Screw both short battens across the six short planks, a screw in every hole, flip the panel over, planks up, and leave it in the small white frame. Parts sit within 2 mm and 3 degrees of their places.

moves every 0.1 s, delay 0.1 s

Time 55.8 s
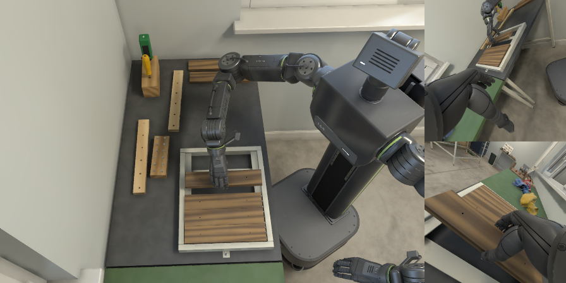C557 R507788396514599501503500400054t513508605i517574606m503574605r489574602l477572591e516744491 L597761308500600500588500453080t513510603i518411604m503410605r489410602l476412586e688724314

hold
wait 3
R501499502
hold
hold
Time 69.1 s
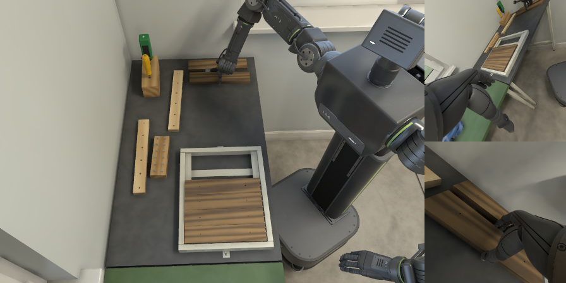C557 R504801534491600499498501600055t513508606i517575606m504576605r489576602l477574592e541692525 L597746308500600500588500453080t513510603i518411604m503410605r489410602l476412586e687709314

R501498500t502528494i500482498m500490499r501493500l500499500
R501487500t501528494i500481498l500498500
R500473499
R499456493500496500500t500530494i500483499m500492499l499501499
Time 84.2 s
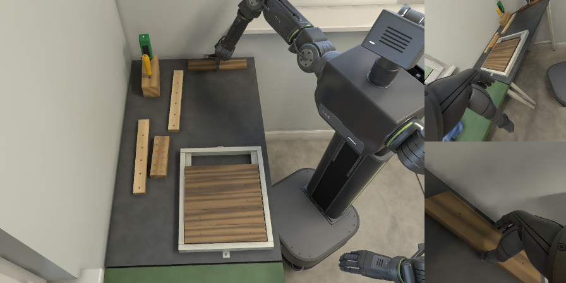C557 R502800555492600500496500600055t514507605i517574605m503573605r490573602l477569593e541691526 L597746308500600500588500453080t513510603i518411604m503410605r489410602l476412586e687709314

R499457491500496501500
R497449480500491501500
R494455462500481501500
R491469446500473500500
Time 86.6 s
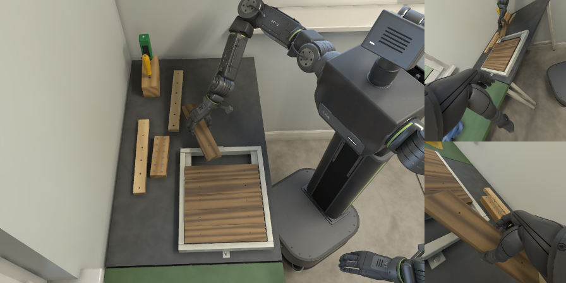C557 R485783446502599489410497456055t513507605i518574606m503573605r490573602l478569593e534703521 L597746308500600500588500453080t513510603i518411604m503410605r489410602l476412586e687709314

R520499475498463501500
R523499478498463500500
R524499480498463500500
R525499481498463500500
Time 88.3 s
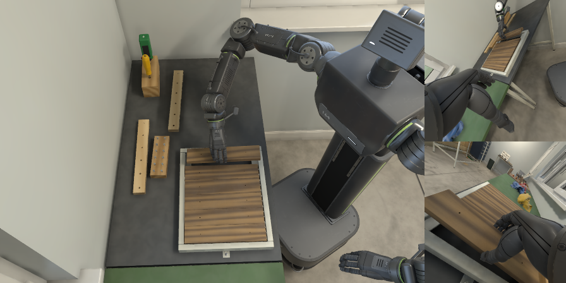C557 R507787422512599494503493400055t513507605i518574606m503573605r490573602l478570593e527721511 L597746308500600500588500453080t513510603i518411604m503410605r489410602l476412586e687709314

R499514504499498503500
R499514503499498502500
R497510501
R494506499
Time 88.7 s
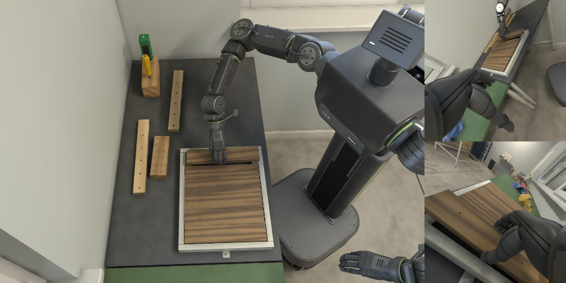C557 R506791423510599493506492400055t513507605i518574606m503573605r490573602l478571593e528722511 L597746308500600500588500453080t513510603i518411604m503410605r489410602l476412586e687709314

R494505499499500503500
R497505499499500504500
R500504500499500504500
hold
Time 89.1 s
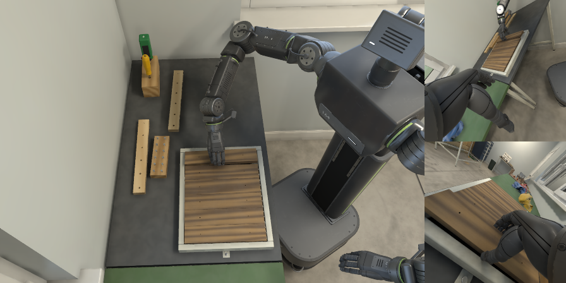C557 R504793423507599492506492401055t514507605i518574606m504573605r490573602l478571593e527724510 L597746308500600500588500453080t513510603i518411604m503410605r489410602l476412586e687709314

hold
hold
Rt498516498i500492500m500494499r500497500l500499500
Rt499506500i500497500m500498500r500499500l500501500
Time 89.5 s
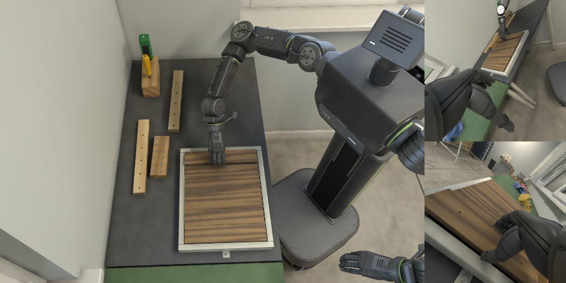C557 R504793423506599492506491401055t514507605i518574606m504573605r490573602l478571593e528723511 L597746308500600500588500453080t513510603i518411604m503410605r489410602l476412586e687709314

Rt500499500i500501500m500501500r500501500
Rt500499500i500502500m500502500r500502500
Rt500499500i500502500m500503500r500502500l500503499
Rt500499500i500503500m500504500r500503500l500503499
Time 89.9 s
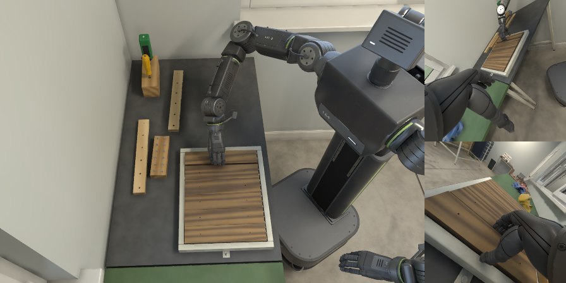C557 R504793423506599492506491401058t514504605i518575606m504574605r490575602l478571593e528723511 L597746308500600500588500453080t513510603i518411604m503410605r489410602l476412586e687709314

Rt500497500m500505500r500503500l500503499
Rt500498500m500506500
R501500500l499503499
Rm500507501r500501500
R501498500
R501488500m500508501
R501477500
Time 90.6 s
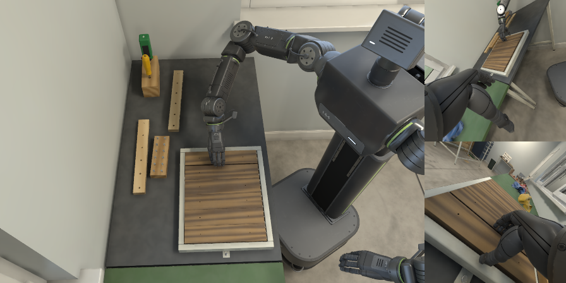C557 R504793423506599492506491401062t514502605i518578606m504575605r490578602l478572592e528723511 L597746308500600500588500453080t513510603i518411604m503410605r489410602l476412586e687709314

R501468500t499499500m500499500l499505499
R501468501l499506498
R501477501t499499500m500497500l499506498
R501487501
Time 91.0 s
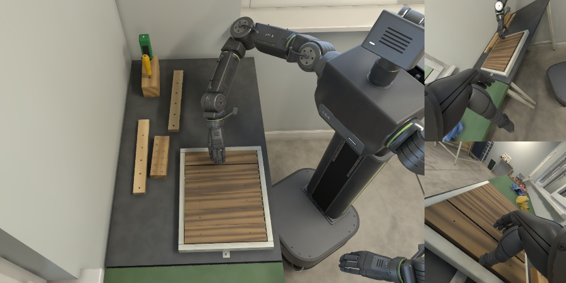C557 R504785423506600492506492401065t513501605i518578606m504580606r490578602l477576591e528719512 L597746308500600500588500453080t513510603i518411604m503410605r489410602l476412586e687709314

hold
hold
hold
hold
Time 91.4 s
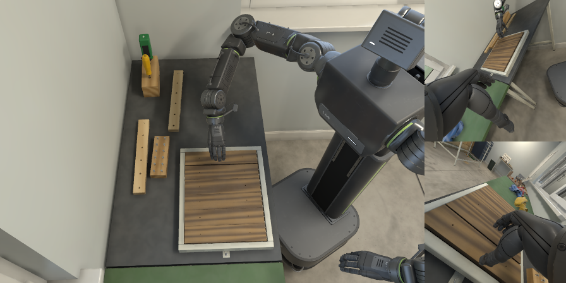C557 R504782423506599492506492401065t513501605i518578606m504579606r490578602l477579590e528718513 L597746308500600500588500453080t513510603i518411604m503410605r489410602l476412586e687709314

R501504501496501501500t500497500i500503500m500502500r500503500l500502499
R501509502492502502500
R502516503488503503500l500502499
R502520504487503504500
R502522503489503503500
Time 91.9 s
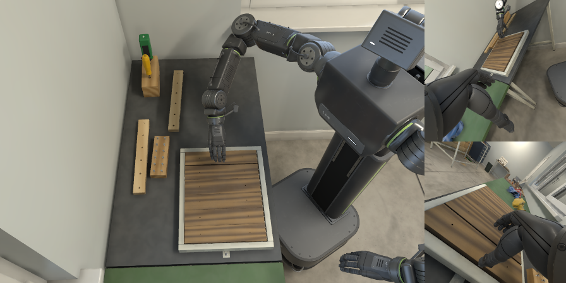C557 R505785423504599484505483402071t513498605i518580606m504581606r490581602l477580590e529718515 L597746308500600500588500453080t513510603i518411604m503410605r489410602l476412586e687709314

R501521500
R499515497
R498508494
R498502492
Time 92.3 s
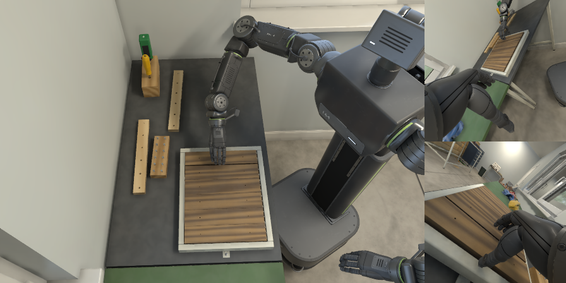C557 R505791422502597476503476403071t513498605i518580606m504581606r490581602l477580590e530721514 L597746308500600500588500453080t513510603i518411604m503410605r489410602l476412586e687709314

R498500492500500501500
R499499494
Rt499501500
hold
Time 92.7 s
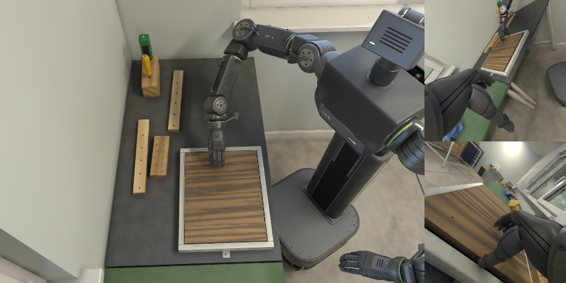C557 R504792420501597476503476403072t513497605i518580606m504581606r490581602l477580590e530723513 L597746308500600500588500453080t513510603i518411604m503410605r489410602l476412586e687709314

Rt499502500
Rt499503500
Rt499504500
hold
hold
Rt499504501
hold
Rt499505501
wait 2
R501491503
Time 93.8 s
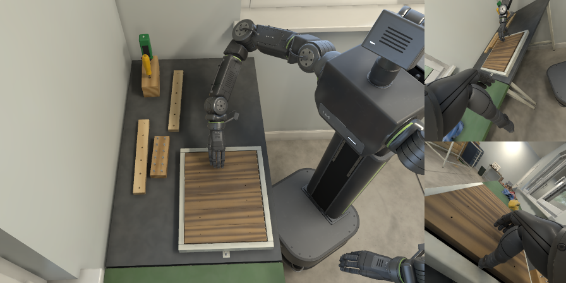C557 R504791420501597476503476403071t512497604i518580606m504581606r490581602l477580590e530723513 L597746308500600500588500453080t513510603i518411604m503410605r489410602l476412586e687709314

R501481505
R501470505
R501464504t501499500
R501465502t501497500
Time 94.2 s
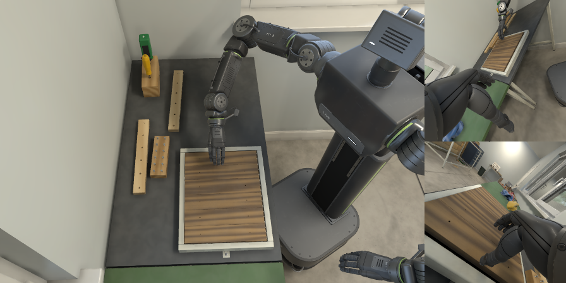C557 R504784421501597476503476403068t512501605i518580606m504581606r490581602l477580590e530718515 L597746308500600500588500453080t513510603i518411604m503410605r489410602l476412586e687709314

R501471501
R500482501
hold
R501496501
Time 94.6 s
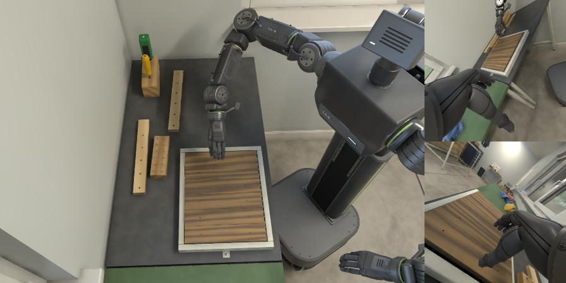C557 R504777421501597476503476403070t513498605i518580606m504581606r490581602l477580590e530714516 L597746308500600500588500453080t513510603i518411604m503410605r489410602l476412586e687709314

hold
hold
hold
B500499500
B498490500
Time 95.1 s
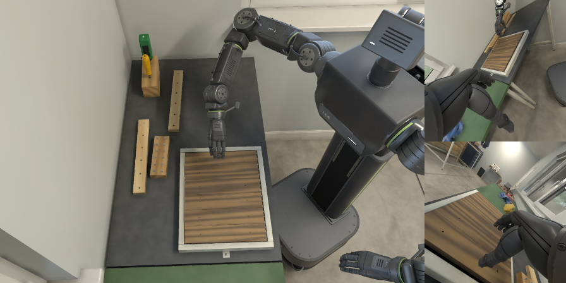C557 R504777421501597476503476403071t513498605i518580606m504581606r490581602l477580590e530714516 L597746308500600500588500453080t513510603i518411604m503410605r489410602l476412586e687709314

B495476500
R499500503 B493461500
B492454501
B492457501
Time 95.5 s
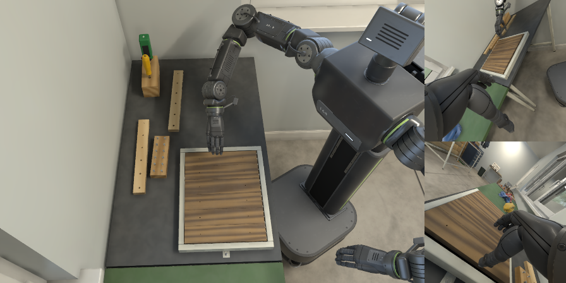C557 R500777431501597476503476403070t513498605i518580606m504581606r490581602l477580590e525714529 L594746317500600501588501453080t513510603i518411604m503410605r489410602l476412586e682709327

B494469500
hold
hold
hold
